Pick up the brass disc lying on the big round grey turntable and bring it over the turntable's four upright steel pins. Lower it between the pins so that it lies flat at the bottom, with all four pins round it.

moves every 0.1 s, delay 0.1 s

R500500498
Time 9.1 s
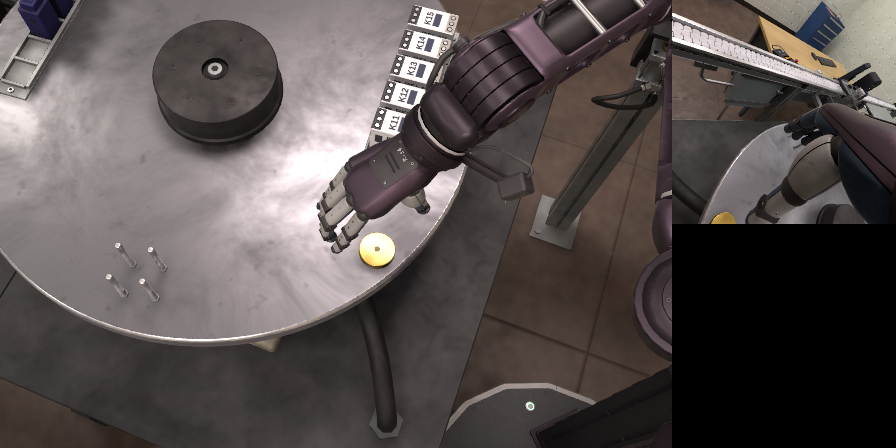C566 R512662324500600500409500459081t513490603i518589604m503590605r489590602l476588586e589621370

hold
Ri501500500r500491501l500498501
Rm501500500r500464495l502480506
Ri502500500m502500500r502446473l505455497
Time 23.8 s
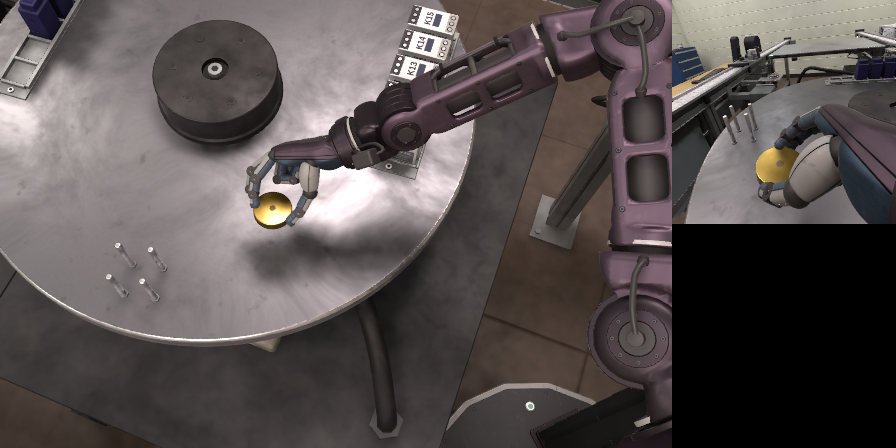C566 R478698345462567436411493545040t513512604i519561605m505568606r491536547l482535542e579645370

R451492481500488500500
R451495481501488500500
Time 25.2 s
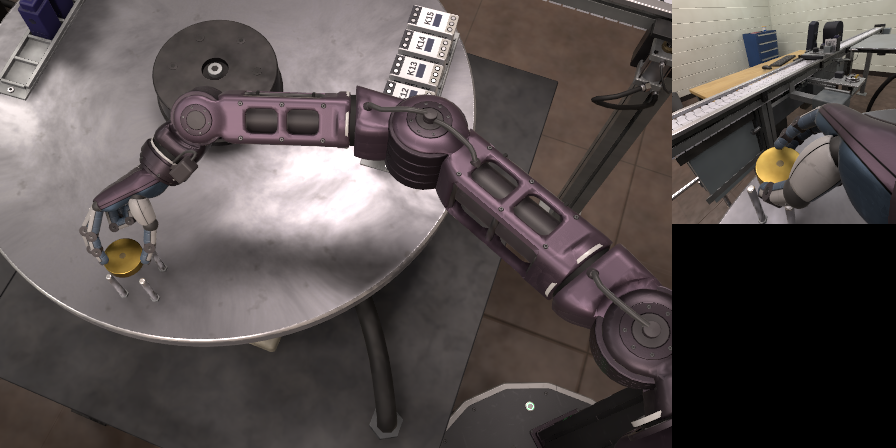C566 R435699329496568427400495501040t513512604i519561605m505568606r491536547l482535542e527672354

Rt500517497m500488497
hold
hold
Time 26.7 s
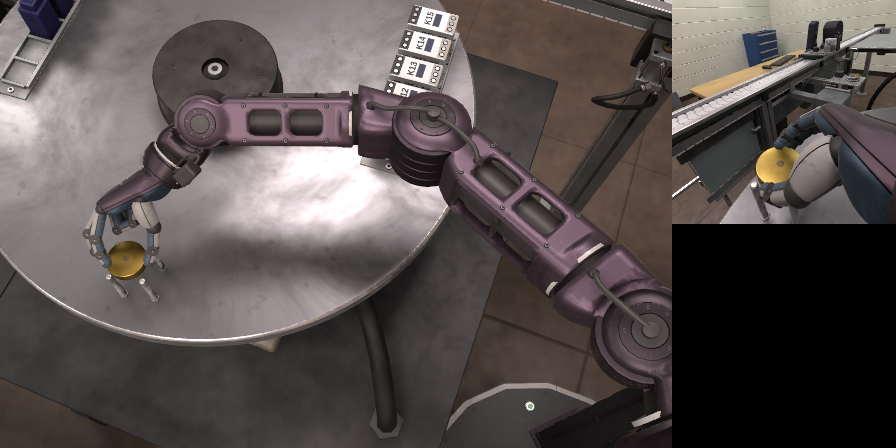C566 R436700329495568427400495502040t512512604i519561605m505568606r491536547l482535542e528672355

R501505500
R501505499
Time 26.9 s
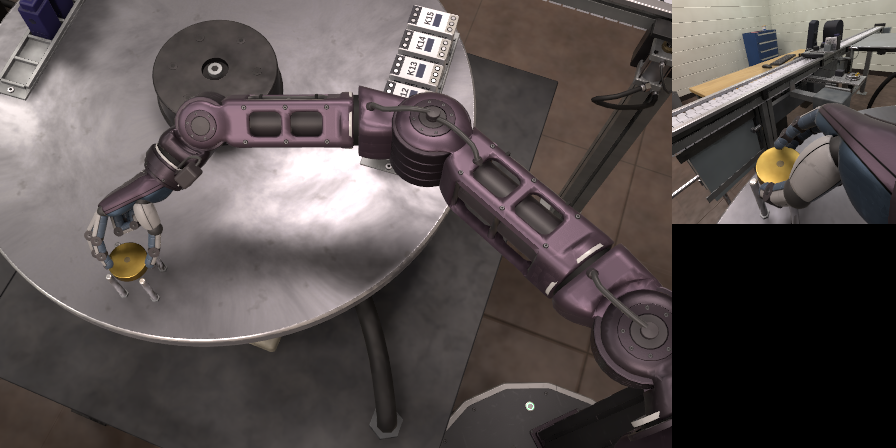C566 R436702329496568427400495502040t512512604i519561605m505568606r491536547l482535542e528673355

R501507499
R501508499
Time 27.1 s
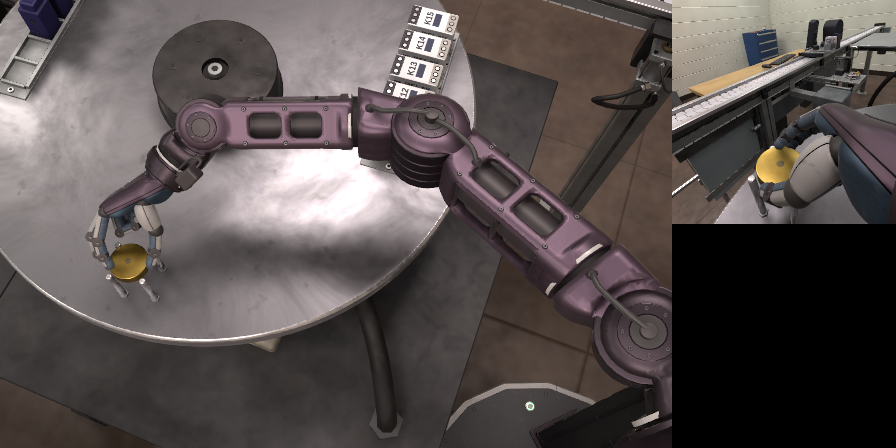C566 R436703329495568427400495502040t512512604i519561605m505568606r491536547l482535542e528673355

R501509499
R502510499
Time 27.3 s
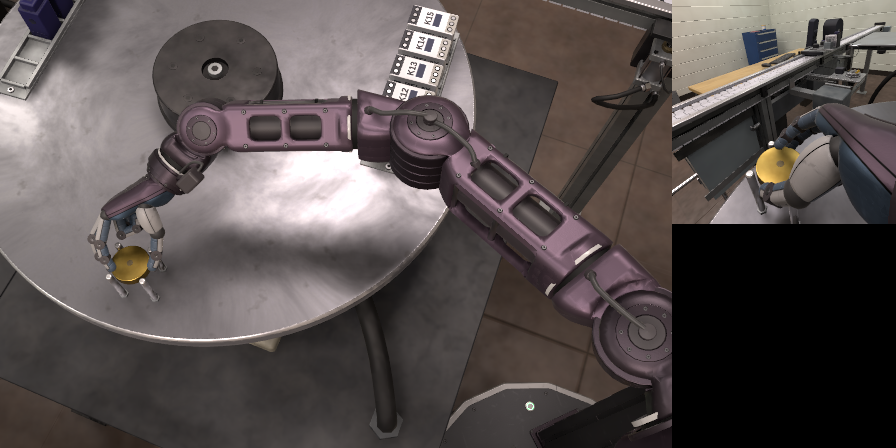C566 R436705329495568427400495502040t512512604i519561605m505568606r491536547l482535542e527674355

R502511499
R501511499
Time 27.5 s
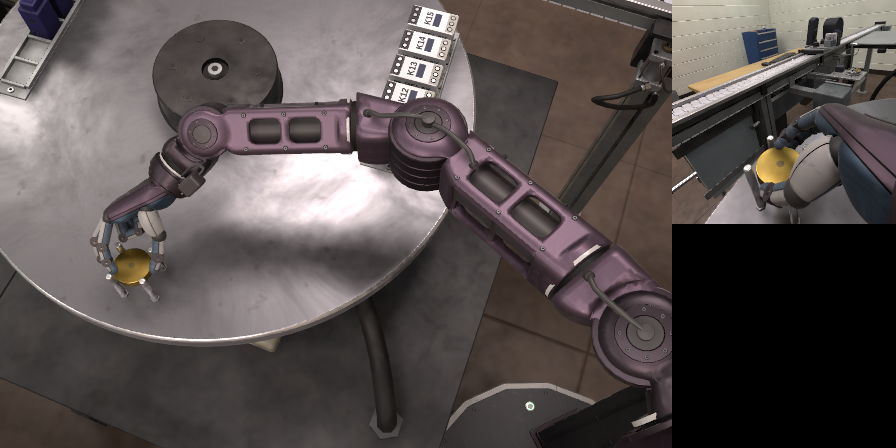C566 R436707329496568427400495502040t512512604i519561605m505568606r491536547l482535542e527675355

R501512499
R501512499
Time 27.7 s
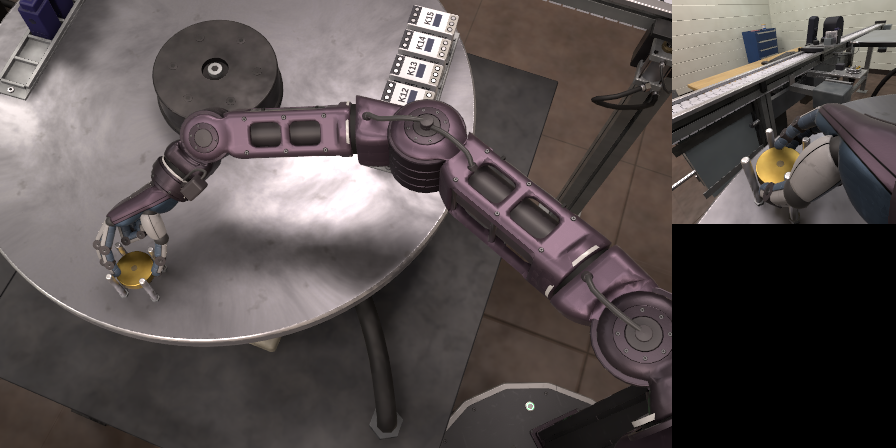C566 R436710329495568427400495502040t512512604i519561605m505568606r491536547l482535542e527675355

R501511499
R502511499
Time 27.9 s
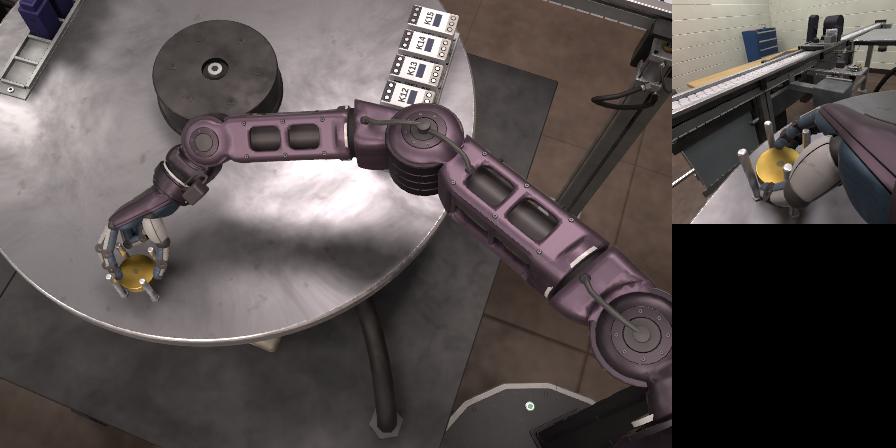C566 R436713329495568427400495502040t512512604i519561605m505568606r491536547l482535542e527677354

R502511499
R502510498
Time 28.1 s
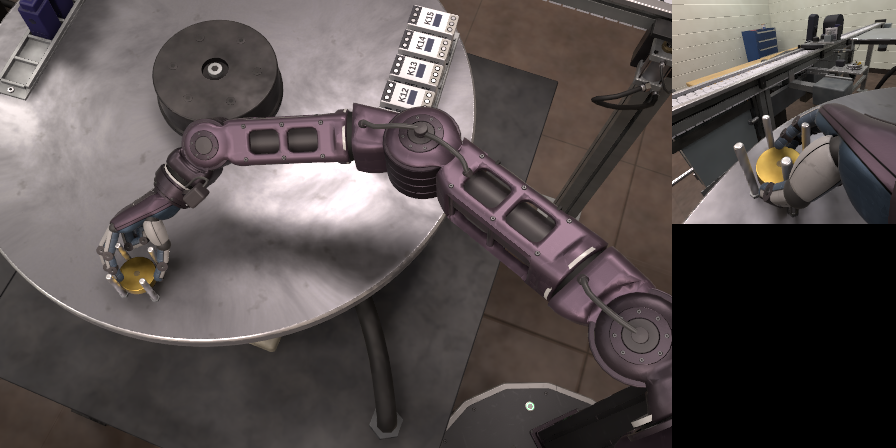C566 R435715329495568427400495502040t512512604i519561605m505568606r491536547l482535542e526677354

R502507498t502517497m500487496
R502505498500500501500
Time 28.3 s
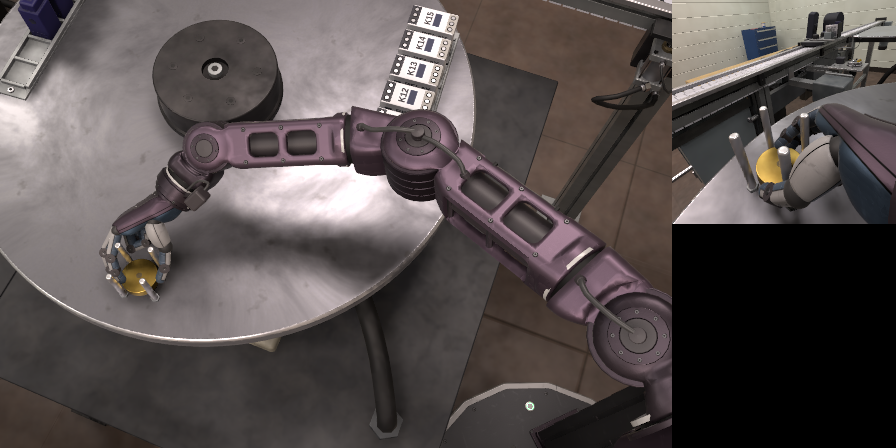C566 R435717329496568427400495502040t512512604i519561605m505568606r491536547l482535542e526678353

R502503498
R502502498
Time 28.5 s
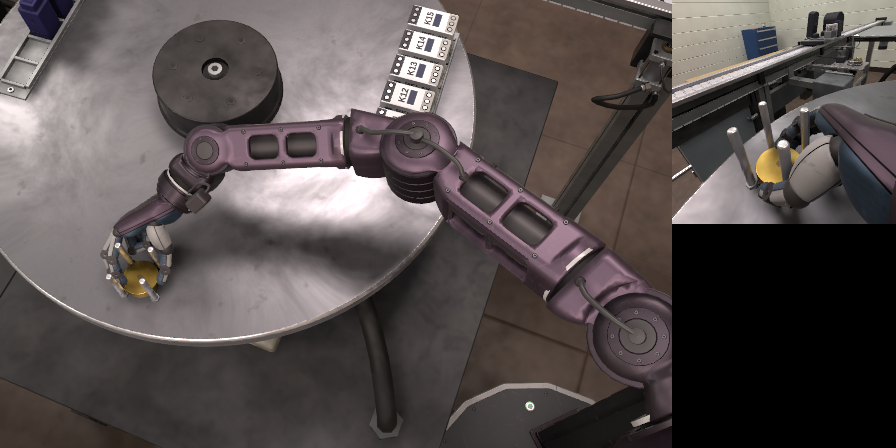C566 R435718329495568427400495502040t513512604i519561605m505568605r491536547l482535542e526679353

hold
hold
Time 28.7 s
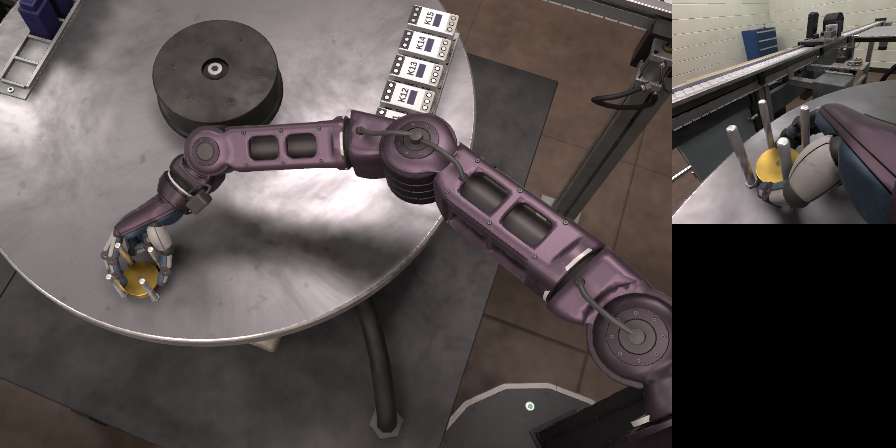C566 R435719329495568427400495502040t513512604i519561605m505568605r491536547l482535542e526679353

R501499499
hold
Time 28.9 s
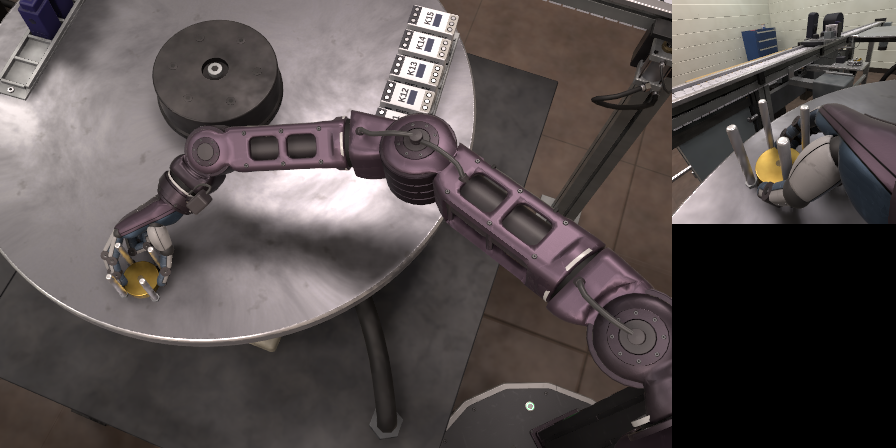C566 R435719329495568427400495502040t513512604i519561605m505568605r491536547l482535542e526679353

hold
R502499499
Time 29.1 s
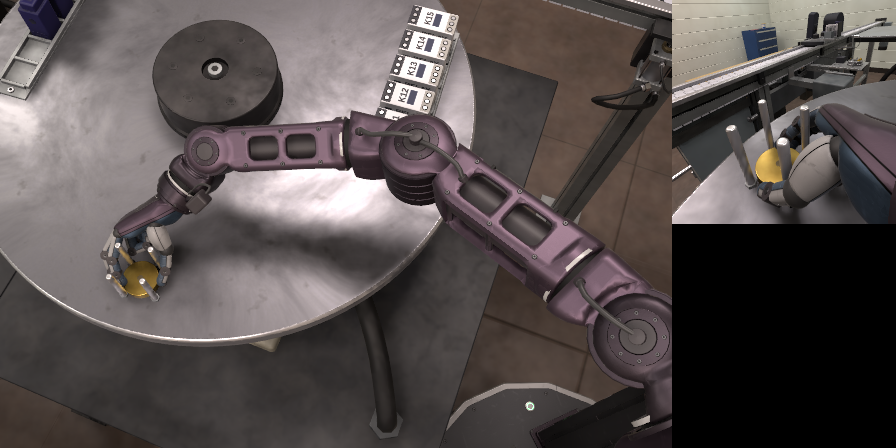C566 R435719329495568427400495502040t514512604i519561605m505568605r491536547l482535542e526679353

R501499499t499518497m500488497
hold
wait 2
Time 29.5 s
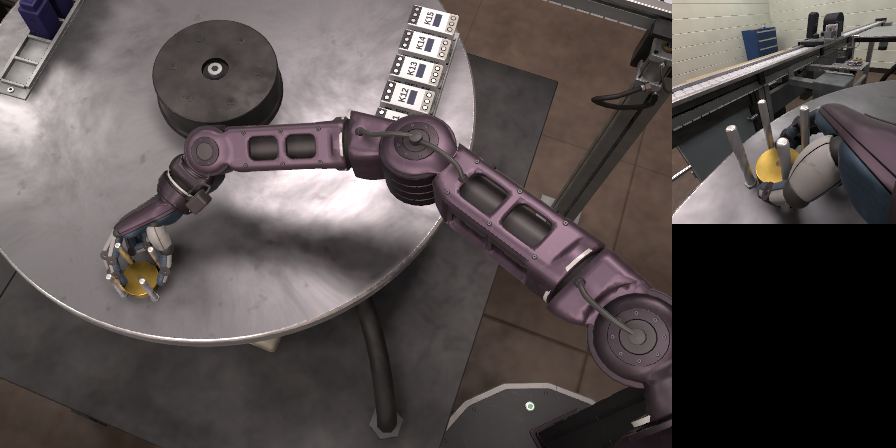C566 R435719329495568427400495502040t513512604i519561605m505568605r491536547l482535542e526680352

Rt500517497
Rt500508499i500498500m500494499
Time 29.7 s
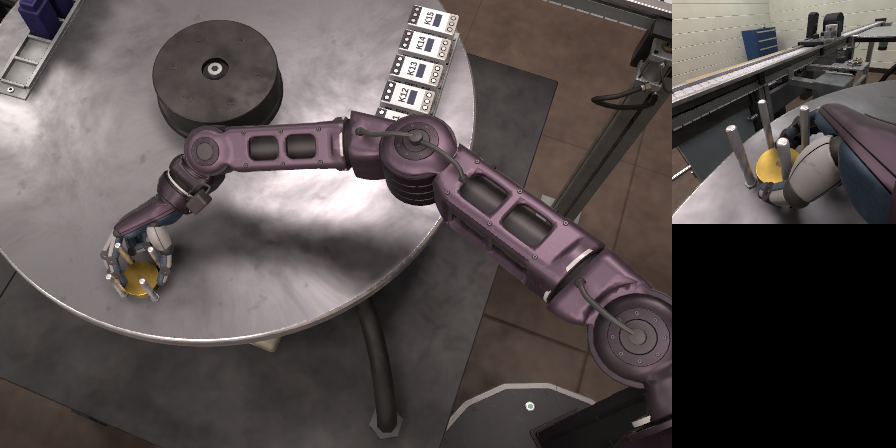C566 R435719329495568427400495502040t513512604i519561605m505568605r491536547l482535542e526680352

Rt500499500i500501500m500501500
Rt500498500i500503500m500502500
